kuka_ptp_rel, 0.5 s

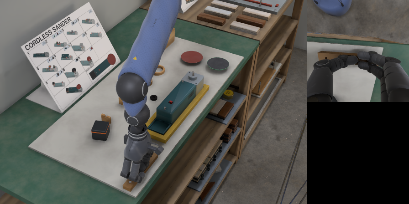R joints 79 0 -112 81 -67 -8 100, 682 191 30, 0 0 -100, 31 95 0, 0, tips 0 -12 158, 15 8 159, -15 11 161. Torso joints 927. Base. Camera 438 1167 1158, 15 -76 -63, -98 -19 0

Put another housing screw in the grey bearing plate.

PTP_REL {A1 0.33, A2 0.22, A3 0.26, A4 0.65, A5 -0.24, A6 -0.16, A7 0.36}
